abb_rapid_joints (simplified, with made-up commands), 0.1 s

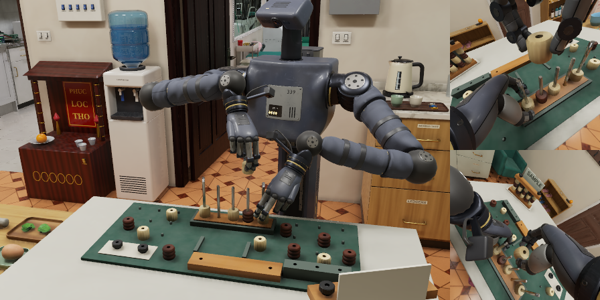R joints 90 25 -76 107 68 -76 44, 506 29 199, 0 0 -100, 78 63 0, 25, tips 16 25 124, 24 64 125, 6 65 126, -10 42 56, -22 41 51. L joints 50 44 -61 123 37 -72 80, 499 72 63, 1 -41 -91, -100 -2 0, 38, tips 15 -20 125, 24 -72 125, 6 -73 125, -10 -41 58, -22 -41 53. Torso joints 677. Base. Camera 1493 432 630, -85 -40 -35, -43 90 -2
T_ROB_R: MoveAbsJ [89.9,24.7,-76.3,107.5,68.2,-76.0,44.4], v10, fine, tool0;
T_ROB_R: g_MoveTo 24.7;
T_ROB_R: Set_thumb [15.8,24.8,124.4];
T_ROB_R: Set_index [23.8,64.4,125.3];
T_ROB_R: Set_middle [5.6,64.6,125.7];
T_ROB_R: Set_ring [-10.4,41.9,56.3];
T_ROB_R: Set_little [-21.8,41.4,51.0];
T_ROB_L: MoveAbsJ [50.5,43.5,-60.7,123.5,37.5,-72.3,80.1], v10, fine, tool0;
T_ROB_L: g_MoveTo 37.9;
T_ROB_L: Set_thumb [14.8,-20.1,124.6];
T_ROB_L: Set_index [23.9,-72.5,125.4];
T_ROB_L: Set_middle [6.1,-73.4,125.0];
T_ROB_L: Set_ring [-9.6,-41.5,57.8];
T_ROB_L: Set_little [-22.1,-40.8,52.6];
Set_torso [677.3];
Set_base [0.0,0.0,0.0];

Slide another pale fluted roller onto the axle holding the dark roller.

T_ROB_R: MoveAbsJ [89.5,24.7,-76.5,107.5,67.7,-75.7,44.6], v40, fine, tool0;
T_ROB_R: g_MoveTo 9.8;
T_ROB_R: Set_thumb [15.9,39.3,120.7];
T_ROB_R: Set_index [22.9,58.6,124.0];
T_ROB_R: Set_middle [5.5,56.6,122.7];
T_ROB_R: Set_ring [-10.6,42.1,56.0];
T_ROB_R: Set_little [-21.4,41.2,51.4];
T_ROB_L: MoveAbsJ [54.0,45.4,-59.2,123.7,44.2,-73.1,74.5], v150, fine, tool0;
T_ROB_L: g_MoveTo 47.4;
T_ROB_L: Set_thumb [14.9,-14.7,124.4];
T_ROB_L: Set_index [23.9,-77.5,125.0];
T_ROB_L: Set_middle [6.0,-78.1,124.6];
T_ROB_L: Set_ring [-9.6,-40.5,63.8];
T_ROB_L: Set_little [-21.0,-39.4,57.3];
Set_base [0.1,0.0,0.0];
